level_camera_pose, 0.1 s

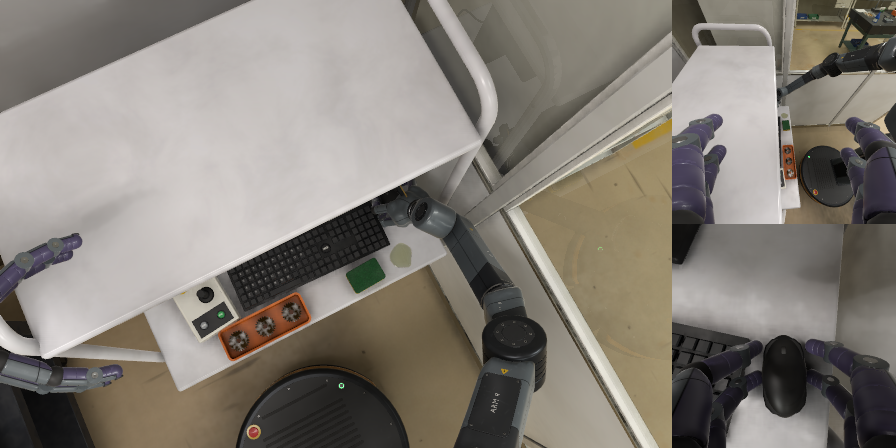R 167 1484 350, -27 88 38, 79 -2 62, 53, tips 22 -35 176, 22 37 176, -22 37 176, -22 -37 176. L -317 708 17, 71 66 27, 37 -2 -93, 151, tips 22 88 176, 22 -88 176, -22 -88 176, -22 88 176. Camera 2189, 1 98 18, 100 -1 0
R542871337473588538579498562053t500500500i500500500m500500500r500500500 L421677254571566527537498407151t500500500i500500500m500500500r500500500

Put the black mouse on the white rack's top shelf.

R542870338473588539579496562046t500503500i500496499m500496499r500504499 L421677255571566527537498407151
